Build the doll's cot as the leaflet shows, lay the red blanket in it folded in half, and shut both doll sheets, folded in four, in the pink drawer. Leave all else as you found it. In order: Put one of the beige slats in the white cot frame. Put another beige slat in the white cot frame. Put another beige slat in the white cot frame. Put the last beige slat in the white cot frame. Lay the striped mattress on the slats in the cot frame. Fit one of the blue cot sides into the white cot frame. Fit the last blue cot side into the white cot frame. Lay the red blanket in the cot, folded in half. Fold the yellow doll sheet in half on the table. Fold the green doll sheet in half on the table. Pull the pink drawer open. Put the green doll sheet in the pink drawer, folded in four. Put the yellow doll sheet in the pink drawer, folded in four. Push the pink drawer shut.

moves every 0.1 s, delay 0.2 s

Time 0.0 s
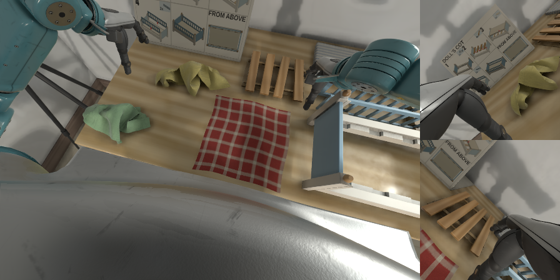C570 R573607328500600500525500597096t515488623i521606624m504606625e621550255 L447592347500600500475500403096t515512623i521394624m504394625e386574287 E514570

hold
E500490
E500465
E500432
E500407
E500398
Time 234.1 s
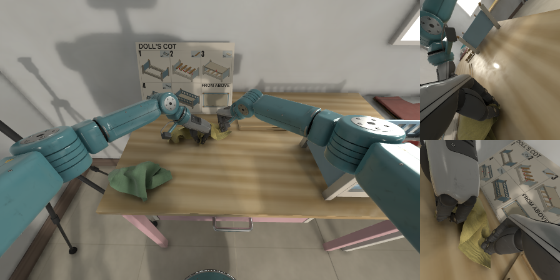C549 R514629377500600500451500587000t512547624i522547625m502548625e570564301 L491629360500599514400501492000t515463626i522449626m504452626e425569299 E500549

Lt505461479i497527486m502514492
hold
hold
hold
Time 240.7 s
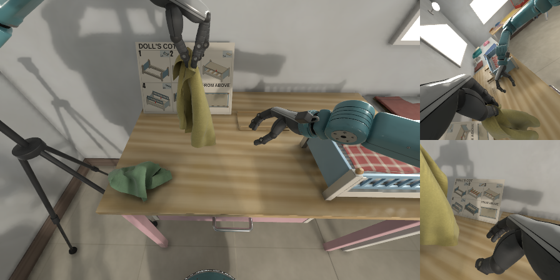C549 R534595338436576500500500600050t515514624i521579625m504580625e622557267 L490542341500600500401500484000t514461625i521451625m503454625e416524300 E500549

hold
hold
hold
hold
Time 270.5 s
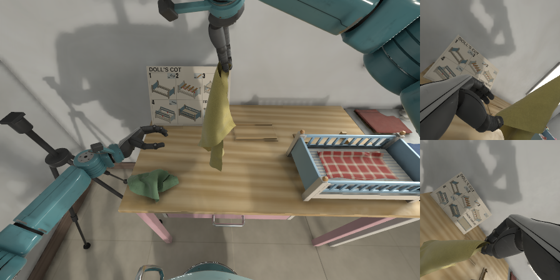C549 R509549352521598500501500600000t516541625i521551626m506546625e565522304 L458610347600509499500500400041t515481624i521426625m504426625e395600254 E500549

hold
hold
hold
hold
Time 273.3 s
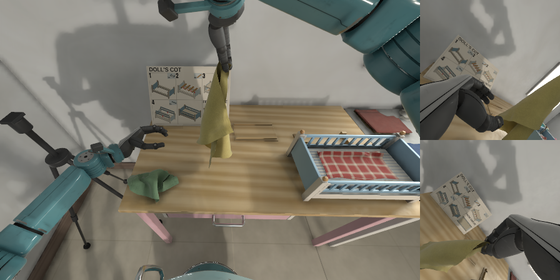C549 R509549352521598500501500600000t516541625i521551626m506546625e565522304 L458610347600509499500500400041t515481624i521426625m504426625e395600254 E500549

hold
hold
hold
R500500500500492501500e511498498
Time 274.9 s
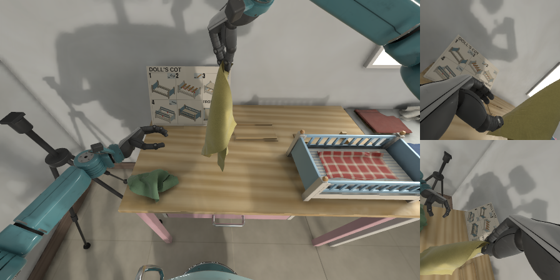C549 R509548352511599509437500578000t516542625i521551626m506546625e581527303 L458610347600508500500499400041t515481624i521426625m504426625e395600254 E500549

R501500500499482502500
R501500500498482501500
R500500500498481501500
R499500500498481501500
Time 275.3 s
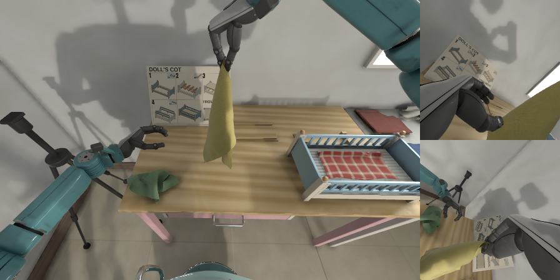C549 R509549352506599509419499558000t516542625i521550626m506546625e583531302 L458610347600509499500500400041t515481624i521426625m504426625e395600254 E500549

R500500500498481501500
R501500500498481501500
R500501500498481500500
R500500500498482500500
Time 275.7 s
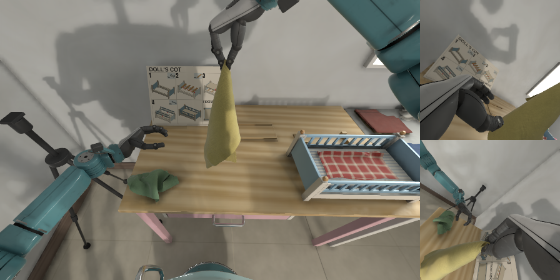C549 R509548352502600508407500537000t516542625i521551626m506546625e581533303 L458610347600509499500500400041t515481624i521426625m504426625e395600254 E500549

R500500501498482500500e488496502
R500500501498481500500
R500500500498481500500
R500500500498481500500
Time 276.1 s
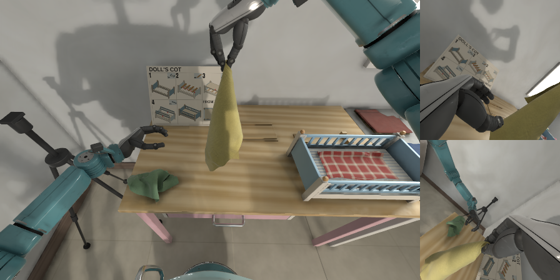C549 R509548352500600505400500507000t516542625i521551626m506546625e576533305 L458610347600509500500500400041t515481624i521426625m504426625e395600254 E500549

R500500501498482499500
R500499501498482499500
R500500500499483499500
R500500500499489499500
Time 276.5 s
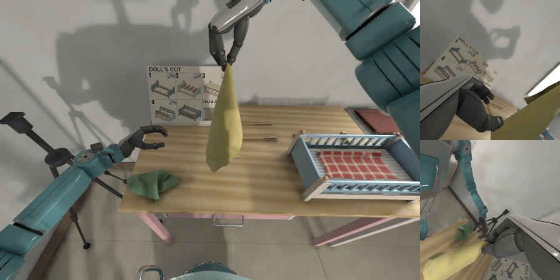C549 R509548352499600501402500480000t516542625i521551626m506546625e568531306 L458610347600509500500500400041t515481624i521426625m504426625e395600253 E500549

hold
hold
hold
hold
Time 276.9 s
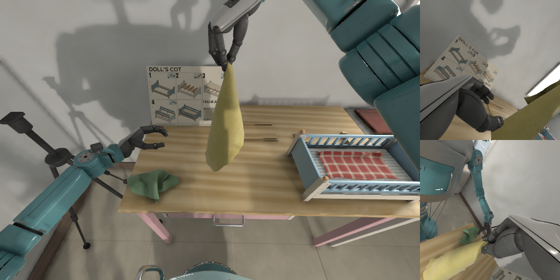C549 R509548352500600500406500467000t516542625i521551626m506547625e560527306 L458610347600509499500500400041t515481624i521426625m504426625e395600254 E500549

hold
hold
hold
hold
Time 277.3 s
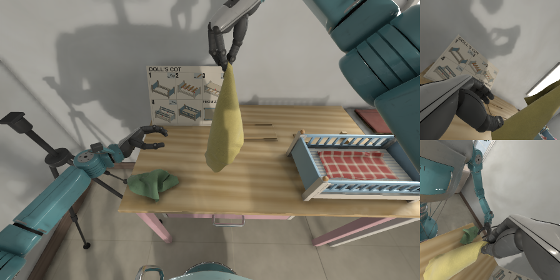C549 R509548352500600500406500467000t516542625i521551626m506547625e560527306 L458610347600509499500500400041t515481624i521426625m504426625e395600253 E500549

hold
R500500500500499500500
hold
R500500499 L501499500500501500500t500497500i500502500m500503500
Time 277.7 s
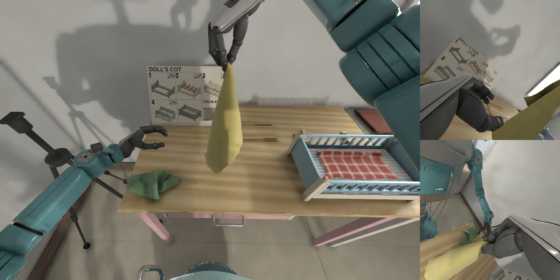C549 R509548352500600500406500467000t516542625i521551626m506547625e560527306 L458610347600508499500500400041t515481624i521426625m504426625e395600253 E500549

R500500496 L508496502500504500500t500496500i500501500m500501500
R500500493 L516493504500507500500t501485497i500508499m500505499
R500500491 L520491506500509500500t500499500i500500501m500501500
R500500491 L520491506500510500500t501490498i500507499m500505499
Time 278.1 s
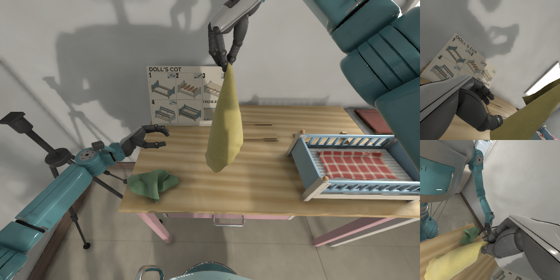C549 R509548351500600500406500466000t516542625i521551626m506547625e560528306 L461609348600508496496500400036t515478624i521427625m504427625e395600255 E500549

R500500491 L520491505500510500500t499506502i500498501m500499501
R501500491 L520491505500509501500t500504501i500499500
R500500491 L521491505500509501500
R500500491 L520491505500509500500t500503500m500499500
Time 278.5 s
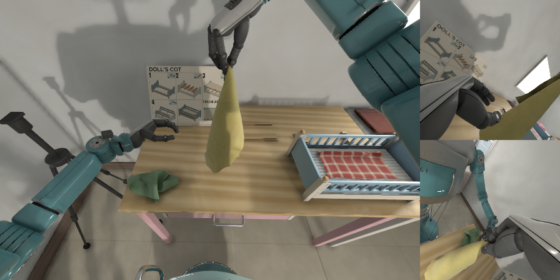C549 R509548347500600500406500466000t516542625i521551626m506547625e565530306 L469605349598508481481499402028t516473624i521431625m504430625e399599264 E500549

R500500491 L520491505500509500500
R500500491 L520491505500509500500
R500500492 L520491506500510500500
R500500492e509500498 L521491506500510500500
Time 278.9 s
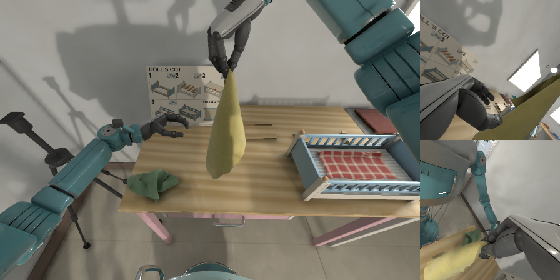C549 R509548344500600500406500466000t516542625i521551626m506547625e569533306 L476602350595509470470499405034t515477624i521429625m504428625e404597273 E500549

R500500491e509501498 L521490505500509500500
R501500491 L521491504500509501500
R500500491 L520491505500509501500
R500500492 L519492506500509500500
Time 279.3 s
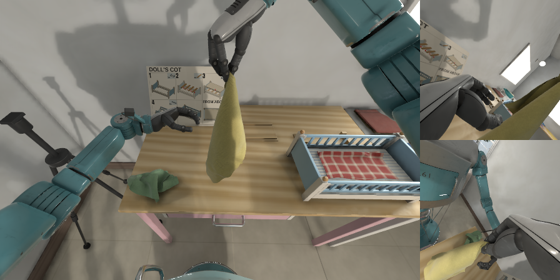C549 R509549340500600500406500466000t516542625i521551626m506547625e572534306 L485598352590508457457499410034t515478624i521429625m504428625e412593282 E500549

R500500495 L512495503
L504498501
hold
hold
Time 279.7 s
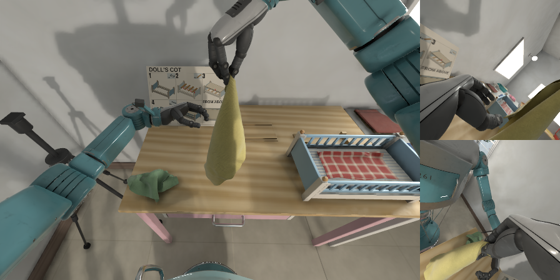C549 R509549337500600500406500466000t516542625i521551626m506547625e574535305 L492595353584508447447499415034t515478624i521429625m504428625e420588290 E500549

hold
hold
hold
L500500500
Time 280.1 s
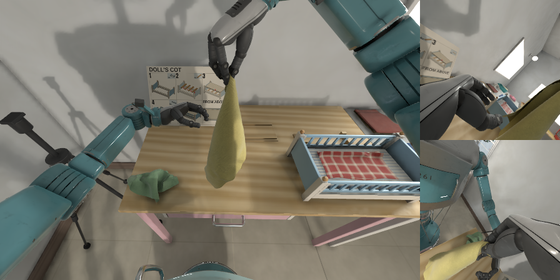C549 R509549337500600500406500466000t516542625i521551626m506547625e574535305 L492595354584508447447499415034t515478624i521429625m504428625e420588290 E500549

hold
hold
hold
hold
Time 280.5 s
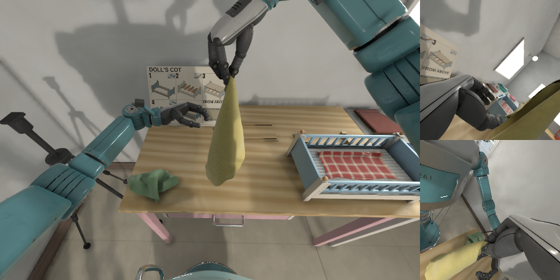C549 R509549337500600500406500466000t516542625i521551626m506547625e574535305 L492595354584509447447499415034t515478624i521429625m504428625e420588290 E500549

hold
L506500496t500496500i500503500m500504500
L511500493t500495500i500505500m500505500
L514501491t500498500i500502500m500502500
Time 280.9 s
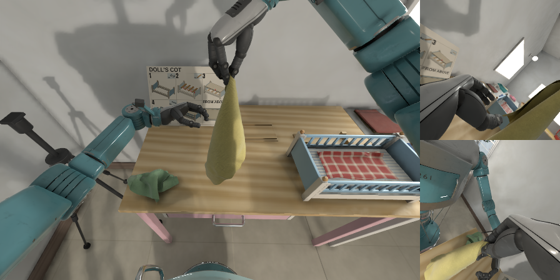C549 R509549337500600500406500466000t516542625i521551626m506547625e574535305 L492595354584508447447499415034t515478624i521429625m504428625e420588290 E500549

L514501491t500491498i500505499m500503499
L514501492t500499500i500501500m500501500e499504497
L513502492t500493498i500505499m500503499
L510501493t501487496i500509497m500505498
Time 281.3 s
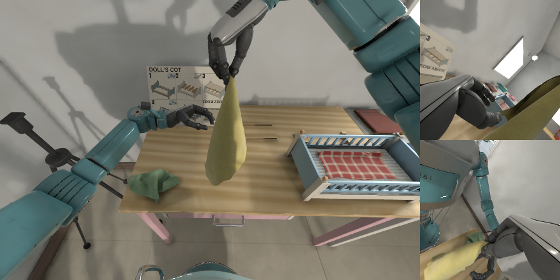C549 R509549337500600500406500466000t516542625i521551626m506547625e574535305 L498596350584509447447499415023t515471624i521434625m504433625e421591288 E500549

L510501494t500502500i500499500m500500501
L509501494t500506502m500498501
L509501494i500494502m500497501
L509501494m500499500
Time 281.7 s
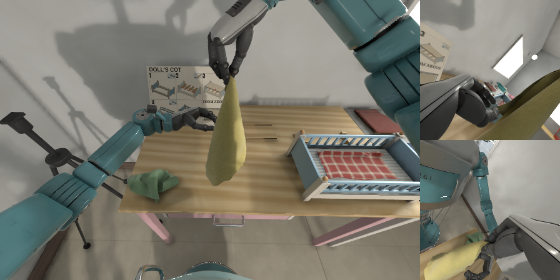C549 R509549337500600500406500466000t516542625i521551626m506547625e574535305 L503596347584508447447499415014t516466622i521438624m504435625e420592286 E500549

L509501495
hold
L502500499
hold
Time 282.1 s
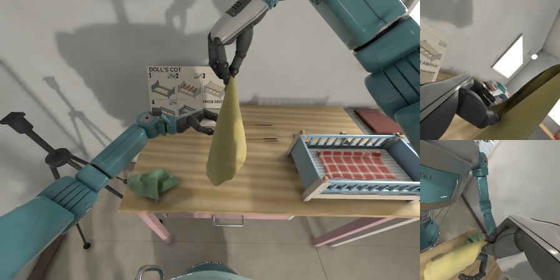C549 R509549337500600500406500466000t516542625i521551626m506547625e574535305 L506596345584508447447499415024t515472624i521434625m504433625e421593285 E500549

hold
hold
hold
hold
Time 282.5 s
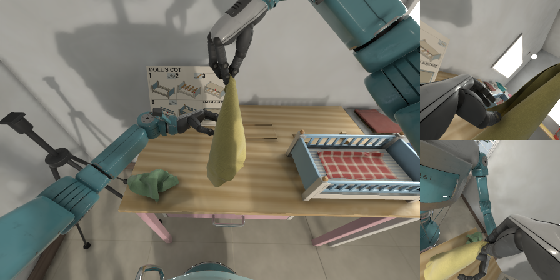C549 R509549337500600500406500466000t516542625i521551626m506547625e574535305 L507596345584508447447499415024t515473624i521434625m504433625e421594285 E500549

hold
hold
hold
hold
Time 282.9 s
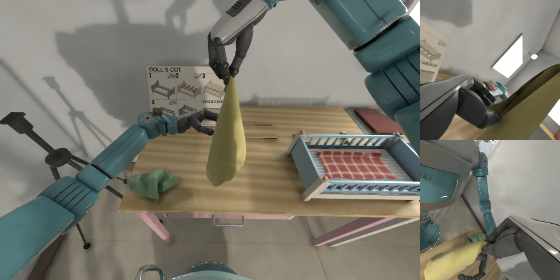C549 R509549337500600500406500466000t516542625i521551626m506547625e574535305 L507596345584508447447499415024t515473624i521434625m504433625e421594285 E500549

hold
Lt500495500i500504500m500504500
Lt500494500m500505500
Li500504500m500505500
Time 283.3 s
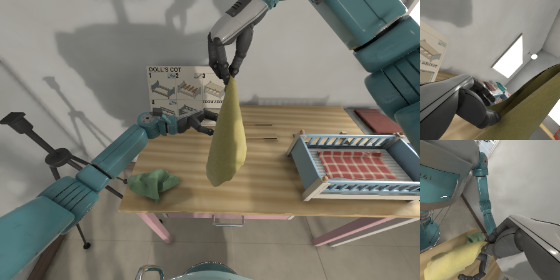C549 R509549337500600500406500466000t516542625i521551626m506547625e574535305 L506596345584508447447499415024t515472624i521434625m504434625e421594285 E500549

Lt500495500i500504500m500505500
Lt500496500i500504500m500505500
Lt500496500i500504500m500505500
Lt500495500i500505500m500505500
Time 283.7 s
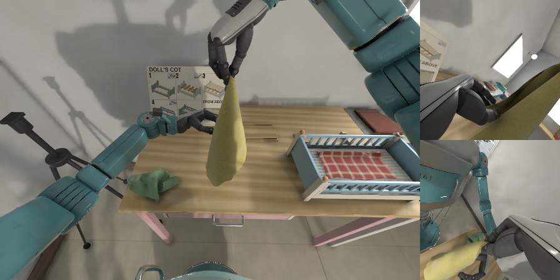C549 R509549337500600500406500466000t516542625i521551626m506547625e574535305 L506596345584508447447499415013t516467625i521438625m504439625e421594285 E500549

Lt499495500i500505500m500505500
Lt499495500i500505500m500505500
Lt500495500i500505500m500505500
Lt500494500i500505500m500505500
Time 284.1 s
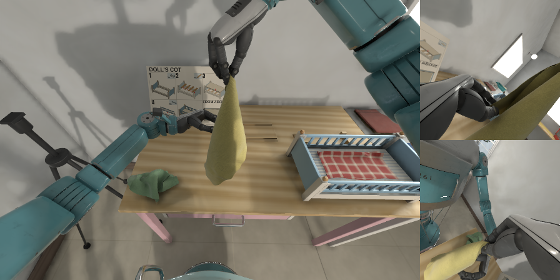C549 R509549337500600500406500466000t516542625i521551626m506547625e574535305 L506596345584508447447499415000t515461625i521445625m504446625e421594285 E500549

Li500506499m500506499
Lt500494499i500507498m500505499
Lt501486495i499510496m501506497
Lt503470488i497519492m501511495
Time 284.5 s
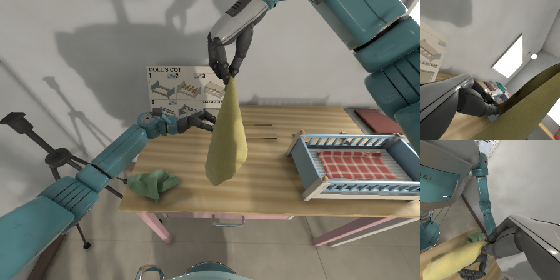C549 R509549337500600500406500466000t516542625i521551626m506547625e574535305 L506596345584508447447499415000t515459626i521448626m504450626e421594285 E500549

Lt505459479i496526486m502515491
hold
Lt505460479i495526486
Lm502512493
